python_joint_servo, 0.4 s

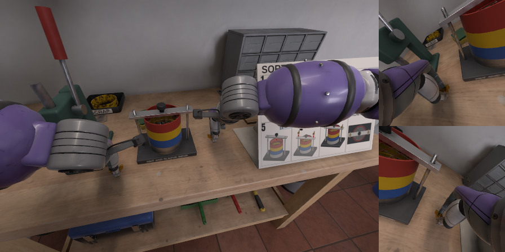R joints 130 51 -104 121 -125 77 -94, 526 -167 47, 0 0 -100, 99 -17 0, 4, tips 15 33 125, 16 59 126, 7 44 68, -10 40 60. L joints 137 42 -116 131 55 -86 117, 471 142 25, 0 0 -100, -91 -41 0, 4, tips 15 -32 124, 16 -57 126, 6 -44 69, -10 -40 61. Torso joints 372. Base. Head -11 39. Camera 188 -17 382, 76 -15 -63, -20 -98 0
right.servo_j([2.276, 0.898, -1.814, 2.118, -2.189, 1.337, -1.640])
right.gripper.move(0.004)
right.move_thumb(0.015, 0.033, 0.125)
right.move_index(0.016, 0.059, 0.126)
right.move_middle(0.007, 0.044, 0.068)
right.move_ring(-0.010, 0.040, 0.060)
left.servo_j([2.393, 0.735, -2.021, 2.280, 0.963, -1.508, 2.043])
left.gripper.move(0.004)
left.move_thumb(0.015, -0.032, 0.124)
left.move_index(0.016, -0.057, 0.126)
left.move_middle(0.006, -0.044, 0.069)
left.move_ring(-0.010, -0.040, 0.061)
torso.move(0.372)
base.move(0.000, 0.000, 0.000)
head.move(-0.198, 0.682)

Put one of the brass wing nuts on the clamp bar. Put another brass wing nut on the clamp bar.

right.servo_j([2.427, 0.764, -1.727, 2.030, -1.981, 1.538, -1.549])
right.gripper.move(0.000)
right.move_thumb(0.016, 0.040, 0.123)
right.move_index(0.017, 0.052, 0.124)
right.move_middle(0.006, 0.044, 0.067)
right.move_ring(-0.010, 0.041, 0.059)
left.servo_j([2.529, 0.768, -1.931, 2.244, 1.128, -1.449, 1.786])
left.gripper.move(0.000)
left.move_thumb(0.016, -0.037, 0.123)
left.move_index(0.017, -0.051, 0.124)
left.move_middle(0.006, -0.044, 0.066)
left.move_ring(-0.010, -0.041, 0.058)
torso.move(0.371)
head.move(-0.196, 0.681)
